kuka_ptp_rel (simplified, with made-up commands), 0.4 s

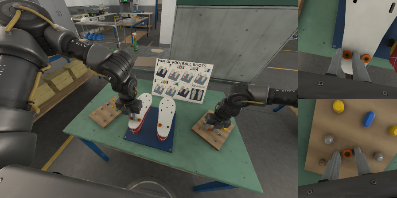R joints 101 40 -123 107 -63 0 -19, 492 -309 30, 0 0 -100, -10 -99 0, 29. L joints 117 21 -112 128 -65 12 9, 411 150 163, 0 0 -100, -11 -99 0, 21. Torso joints 676. Base. Camera 130 13 595, 70 12 -71, 16 -99 0

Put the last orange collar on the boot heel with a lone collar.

R: GRIP(0.1)
L: GRIP(28.2)
